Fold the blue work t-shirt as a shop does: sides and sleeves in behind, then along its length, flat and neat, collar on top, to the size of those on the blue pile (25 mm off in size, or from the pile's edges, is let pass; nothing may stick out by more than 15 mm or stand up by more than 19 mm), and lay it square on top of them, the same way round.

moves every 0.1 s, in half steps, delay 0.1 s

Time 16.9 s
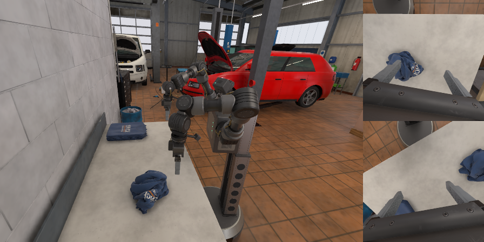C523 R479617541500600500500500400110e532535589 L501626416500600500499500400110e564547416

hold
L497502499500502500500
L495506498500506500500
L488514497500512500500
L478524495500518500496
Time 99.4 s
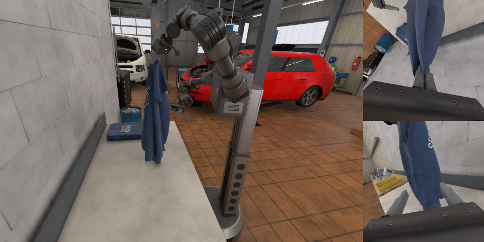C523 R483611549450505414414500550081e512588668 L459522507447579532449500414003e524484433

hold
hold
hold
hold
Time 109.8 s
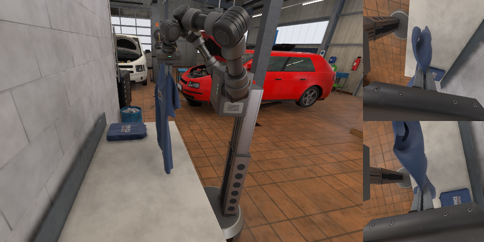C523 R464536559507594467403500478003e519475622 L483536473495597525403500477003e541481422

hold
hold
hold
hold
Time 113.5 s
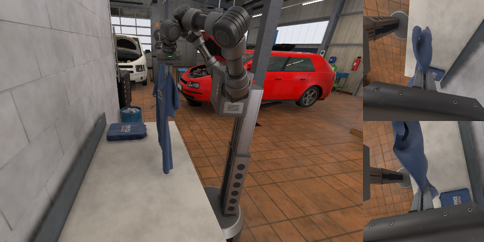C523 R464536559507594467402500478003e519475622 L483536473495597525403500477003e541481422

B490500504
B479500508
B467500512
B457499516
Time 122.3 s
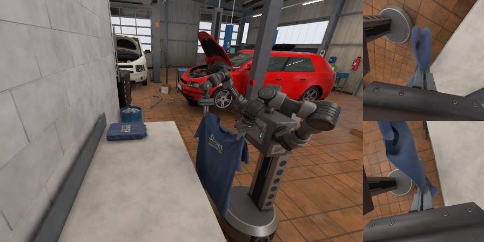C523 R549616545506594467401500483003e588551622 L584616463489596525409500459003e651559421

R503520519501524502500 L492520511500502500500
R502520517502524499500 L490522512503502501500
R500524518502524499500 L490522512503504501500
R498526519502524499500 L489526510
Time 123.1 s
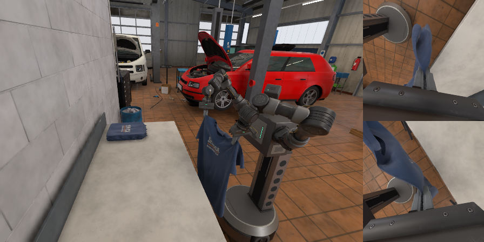C523 R549625552495595468401500517003e586555632 L580626468489596527407500463003e645564419

R499530521502526499500 L487530511
R498530519502524499500 L487530511503502501500e487510500
R498530519501524502500 L487530511501502502500e488510497
R499530521501520502500 L489530510501504502500e483512497
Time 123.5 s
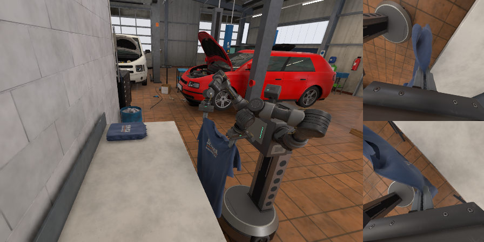C523 R549632556490595471406500533003e585557634 L577632470489595529407500464003e642566418

R499532521500514500500 L490532512e480514496
R498536519500508500500 L487536511503506501500e479518497
R498540519498506501500 L486538512503506501500e477518498
R498542519498506501500 L483542511503506501500e475520499
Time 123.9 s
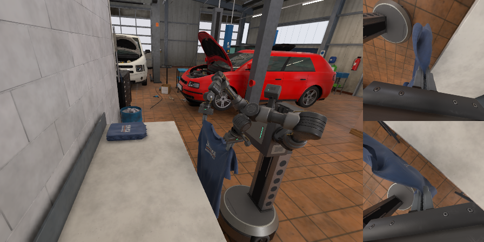C523 R548639560487595471409500541003e583560638 L575639472490595530405500468003e637570418

R496544520498504501500 L486544512503506501500
R495546518498504501500 L485548510
R494550519498506501500 L483550511501504502500
R494552519498506501500 L483552511501506502500
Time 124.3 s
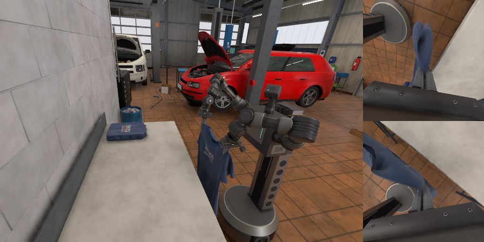C523 R548647563486594470410500543003e580564640 L572648474491594532404500471003e633573418

R495548518498504501500e486522513 L485546510503506501500
R496540515498504501500 L486540507502504499500
R499528512 L489530505
R499518507 L495518503501502502500
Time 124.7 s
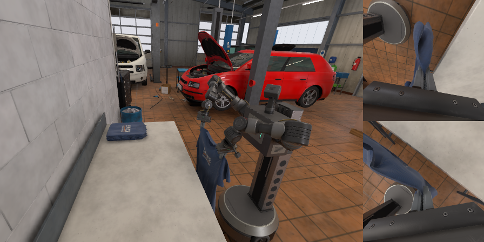C523 R546657567484594470411500546003e576569644 L568658476492594533403501474003e626579418

L499508503
hold
hold
hold
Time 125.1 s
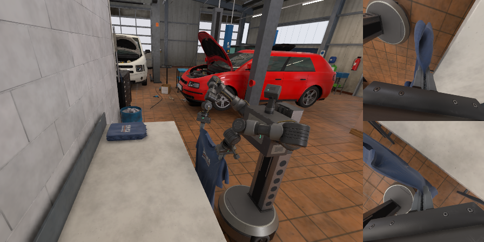C523 R546658567484594470411500546003e576570644 L568659476491594534403500475003e626580418

hold
hold
hold
hold
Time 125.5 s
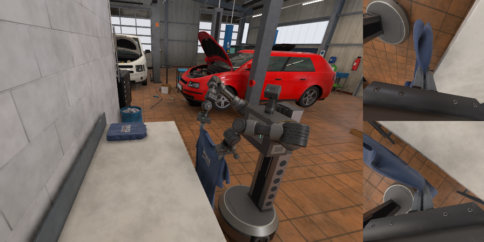C523 R546658567484594470411500546003e576570644 L568659476491594534403500475003e626580418

hold
hold
hold
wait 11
R497504499 L497504499
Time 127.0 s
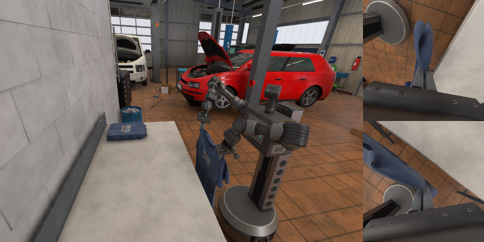C523 R546658567484594470411500546003e576570644 L568659476491594534403500475003e626580418

R493512499e487518502 L492510497
R483522497e477532502 L484522495499502498500
R475532494 L475532494499504498500
R468540493 L466538494498504501500
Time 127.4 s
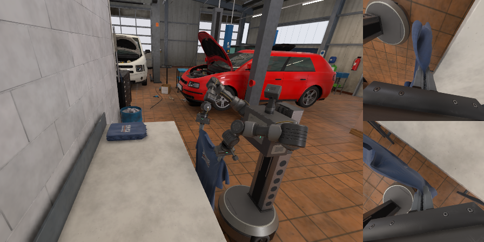C523 R543662567484594470411500546003e572575643 L565663476493594533403501476003e623582419

R464542491 L463542493498504501500
R463540492 L463540492500504500500e469516518
R461540493 L462538490500504500500
R458538492 L457536490501504502500
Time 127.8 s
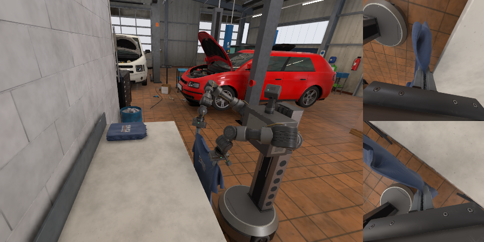C523 R536671565484594470411500546003e567581640 L557671474494594533402501479003e616586422

R455532491 L457532490498504501500
R454528489 L457530490498504501500
R455526491498500501500 L455526491500504500500
R455524491498498501500e480538487 L454524489500504500500e467534519
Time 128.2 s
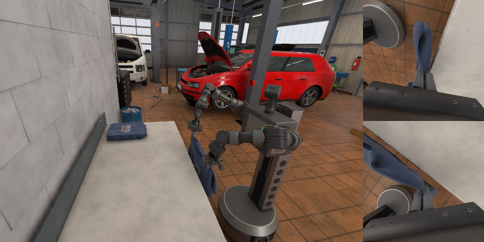C523 R526678563485594470411500546003e563587635 L548677472495594533402501482003e609590426

R453520490498496501500e481536485 L453522490
R450520489500494500500e481532476 L450520489501504502500
R448518490500494500500e485522469 L448518490
R448516490500496500500 L447516488498504501500
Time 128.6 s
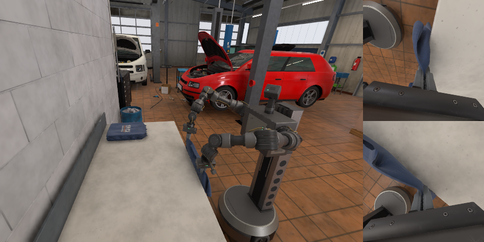C523 R518681561486594469410501543003e560592632 L539681470495594534401501484003e604595430

R447514488501496502500 L447514488
R450512489501496502500 L451510491498502501500e464530540
R457508490498496501500 L457510490501502502500e468530536
R470504493498496501500 L468506493
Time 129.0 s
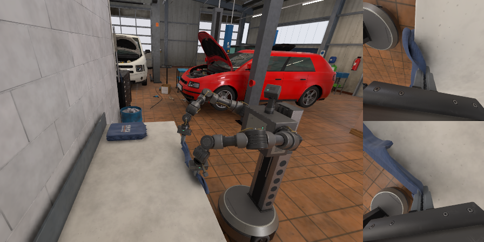C523 R506685558487594468408501540003e557597624 L528684468496594534401500487003e595602440

R480502496 L479502494500502500500
R491500500
L498500501498500501500
hold
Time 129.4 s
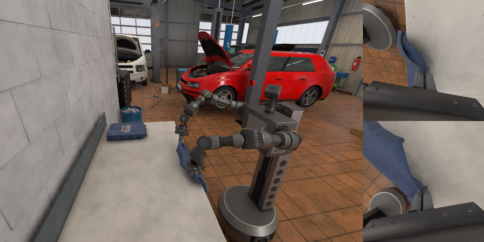C523 R504685558487594468408500539003e556598622 L525685467496594534401501488003e593603444

hold
hold
L500498500
hold
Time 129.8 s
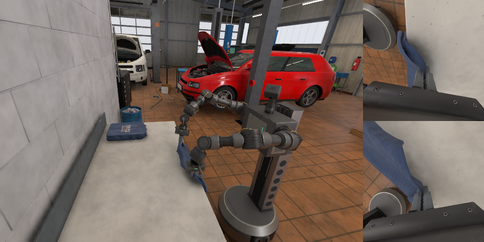C523 R504685558487594468408500539003e556598622 L525685467496594533401500487003e593603443

hold
hold
hold
hold
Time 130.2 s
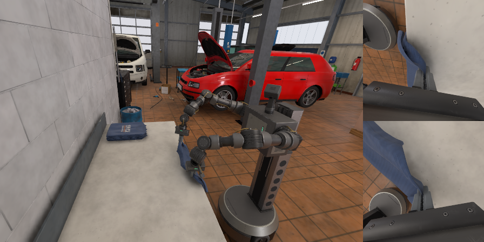C523 R504685558487594468408500539003e556598622 L525685467496594533401500487003e593603443

hold
hold
hold
hold
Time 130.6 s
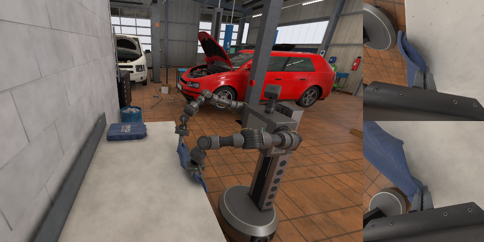C523 R504685558487594468408500539003e556598622 L525685467496594533401500487003e593603443

hold
hold
hold
hold
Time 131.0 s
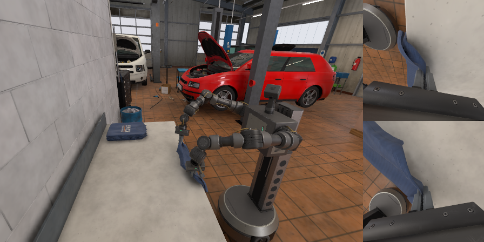C523 R504685558487594468408500539003e556598622 L525685467496594533401500487003e593603443

hold
hold
hold
hold
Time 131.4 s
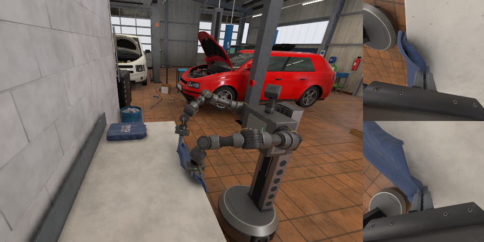C523 R504685558487594468408500539003e556598622 L525685467496594533401500487003e593603443

hold
hold
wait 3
B502500500
B509500500
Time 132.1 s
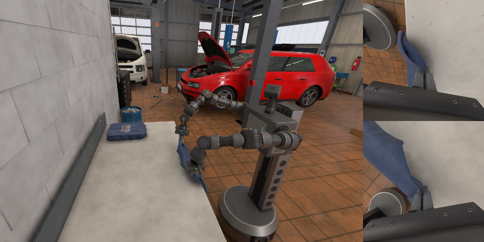C523 R504685558487594468408500539003e556598622 L525685467496594533401500487003e593603443

B518500500
R495502498 B527500499
B535500498
B543500498
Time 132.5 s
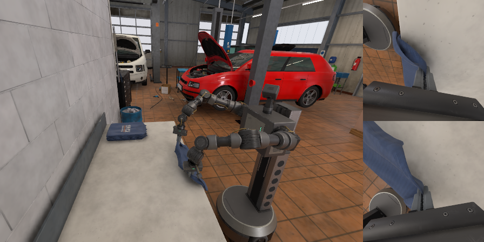C523 R496685555487594468408500538003e546598619 L518684465495594533401500487003e583603441

B549500499
B556500499
B561500499
B566500499
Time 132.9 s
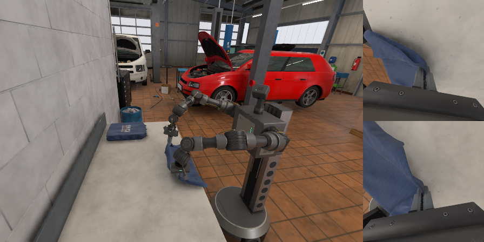C523 R475685551487594468408500539003e524598614 L497684460496594533401500487003e561603436

B569500500
B569500500
B570500500
B569500500
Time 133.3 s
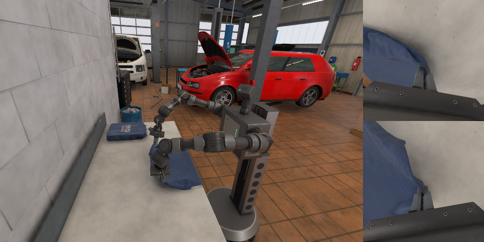C523 R450685546487594468408500539003e502598610 L472685455496594533401500487003e539603431

B567500501
B565500501
B560500500
B555500500
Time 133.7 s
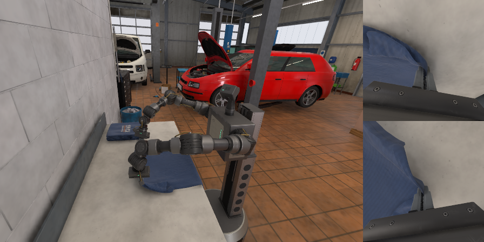C523 R419685538487594468408501538003e469598602 L441685448496594533401500487003e506603423

B549500500
B542500500
B534500500
B526500500
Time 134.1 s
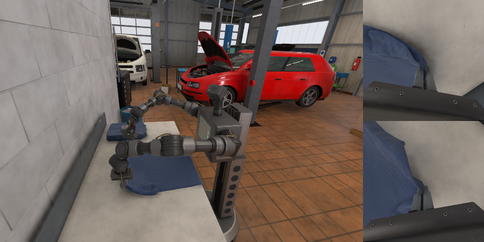C523 R401685534487594468408501538003e454598599 L423685444496594533401500487003e491603420

B517500500
hold
hold
hold
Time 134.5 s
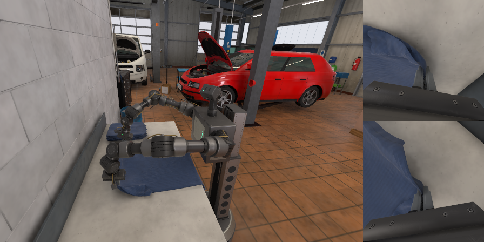C523 R393685533487594468408501539003e447598597 L415685442496594533401500487003e483603419

hold
hold
hold
L500500500
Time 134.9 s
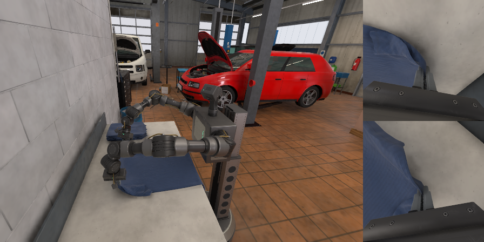C523 R394685533487594468408500539003e447598597 L416685442496594533401500487003e483603418

hold
hold
hold
hold
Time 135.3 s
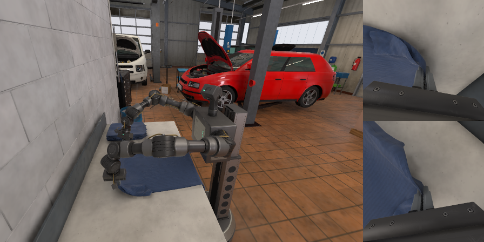C523 R394685533487594468408500538003e446598597 L416685442496594533401500487003e483603418

hold
R500500500500498500500 L500498500
R497500499500494500500 L496498500
R495500498500490500500 L490500498
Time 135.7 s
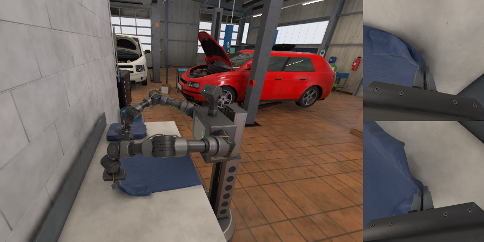C523 R394685533488594468407500537003e446598596 L416685442496594533401500487003e483603419

R490500498502486499500e497510488 L487502495498498501500
R488502497503480501500e494516483 L484504495
R488504497503478501500 L482504495497496499500
R488506497502476499500 L480506496
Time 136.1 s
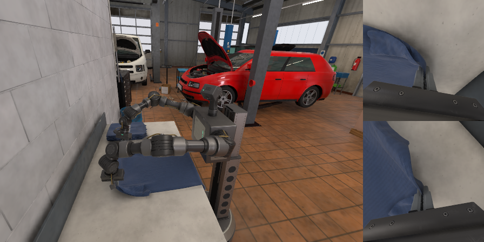C523 R392685532492594468403500525003e445600593 L412685441495595532401500485003e481604423

R489508496502478499500 L482506495
R489508496503478501500 L482508495498498501500
R489508496503476501500e496518473 L485510496498496501500
R488508499502476499500e496520469 L485510496
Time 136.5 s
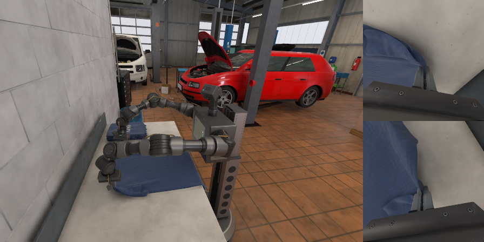C523 R389687532497595468400500509003e445603587 L409687440495595531401500484003e478607427

R488510499502476499500e496524464 L485510496498498501500
R488512499503478501500e497526462 L485512496497498499500
R489516496504478500500e497526457 L487516495496498500500
R492522497504478500500 L487522495496498500500
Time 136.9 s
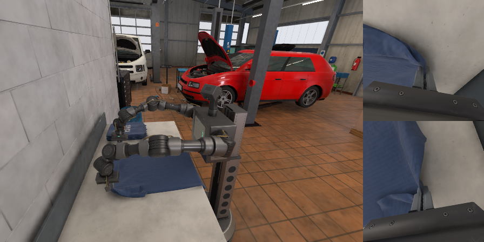C523 R387690531502595470400500492003e444608579 L406690440494595529402500482003e476611432

R490526498505478502500 L488526497495500498500
R491530500505480502500 L489528496495500498500
R491526500504484500500e502534459 L490524498496500500500
R496518500503488501500e503530470 L494520496
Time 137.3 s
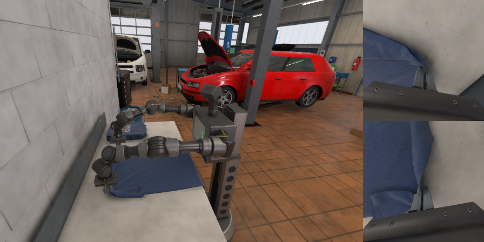C523 R385695531506596474402500479003e444613571 L404695439495596526402500482003e474617437

R497510499503492501500e502516481 L496512497498500501500
R500504500e499504494
Re501502497
R500502500
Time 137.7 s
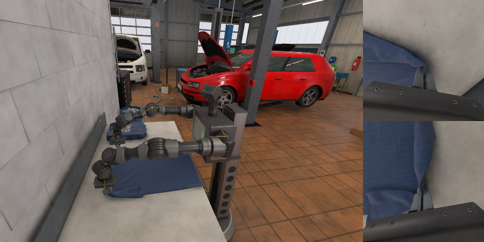C523 R385696531506597475403500475003e445616568 L403696439495597526402500482003e474619438

hold
hold
hold
hold
hold
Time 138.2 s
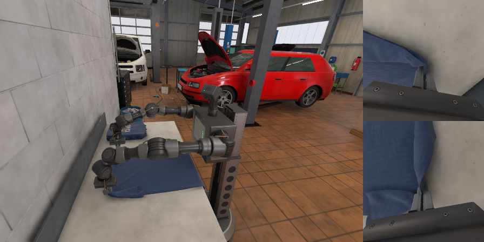C523 R385696531506597475403500475003e445616568 L403696439495597526402500482003e474619438

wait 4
R498500501 L498500501
R497500499501500502510 L496502500498500501506
R495500498500500504507 L493502499496500502500
R492500497501498506516 L492502497495500504512
R491500500501498506500 L492498497495500504500
